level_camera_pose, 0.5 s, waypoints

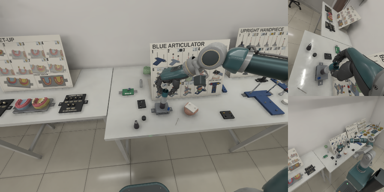R 95 370 348, -5 100 2, -92 -5 38, 22, tips 15 28 124, 23 66 125, 6 65 125, -10 41 58, -22 40 53. Base. Head -6 49. Camera 517, 0 75 66, 100 0 0
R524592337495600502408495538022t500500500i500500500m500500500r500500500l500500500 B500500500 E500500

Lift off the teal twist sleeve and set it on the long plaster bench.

R524579337495600502407495538007t501508498i499496499m500495498r499502498l500501498
